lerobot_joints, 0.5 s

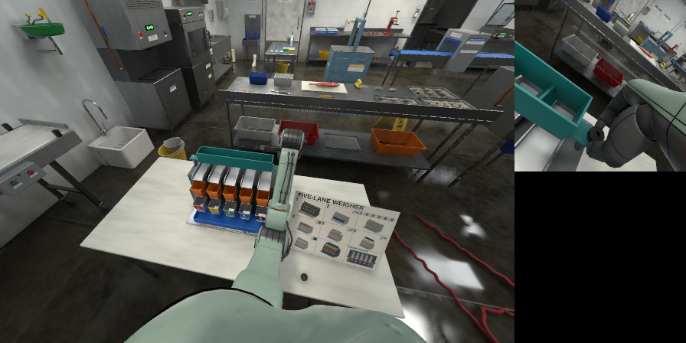R joints 49 38 99 3 -101 -3, 538 -480 317, 0 0 -100, 71 -70 0, 12, tips 20 33 149, 21 75 150, 9 54 84, -13 51 75. Torso joints 659. Base. Head -33 45. Camera 98 -46 881, 59 -39 -71, -55 -83 0
{"j1.pos": 48.8, "j2.pos": 38.5, "j3.pos": 99.5, "j4.pos": 2.5, "j5.pos": -100.8, "j6.pos": -2.8, "grip.pos": 11, "thumb_x.pos": 19.8, "thumb_y.pos": 33.1, "thumb_z.pos": 149.1, "index_x.pos": 21.2, "index_y.pos": 75.1, "index_z.pos": 150.4, "middle_x.pos": 8.6, "middle_y.pos": 54.1, "middle_z.pos": 84.2, "ring_x.pos": -13.4, "ring_y.pos": 50.9, "ring_z.pos": 74.9, "t1.pos": 658.5, "forward.pos": 0.0, "left.pos": 0.0, "turn_left.pos": 0.0, "pan.pos": -33.5, "tilt.pos": 45.1}

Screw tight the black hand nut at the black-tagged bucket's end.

{"j1.pos": 48.7, "j2.pos": 38.5, "j3.pos": 99.4, "j4.pos": 2.5, "j5.pos": -100.9, "j6.pos": -2.7, "grip.pos": 9, "thumb_x.pos": 2.2, "thumb_y.pos": 36.7, "thumb_z.pos": 149.0, "index_x.pos": 38.3, "index_y.pos": 73.0, "index_z.pos": 150.2, "middle_x.pos": 8.6, "middle_y.pos": 54.1, "middle_z.pos": 83.4, "ring_x.pos": -13.4, "ring_y.pos": 50.9, "ring_z.pos": 75.0, "t1.pos": 658.5, "forward.pos": 0.1, "left.pos": 0.0, "turn_left.pos": 0.0, "pan.pos": -33.7, "tilt.pos": 45.1}
